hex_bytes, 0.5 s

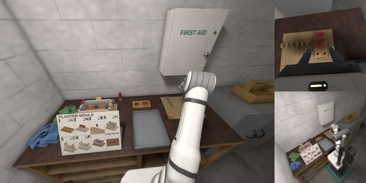R 498 583 617, 56 83 3, 5 0 -100, 64. Base. Head -5 36. Camera 704, 0 59 81, 100 0 0

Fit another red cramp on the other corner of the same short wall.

79280AAC58008008006C0800800800800800
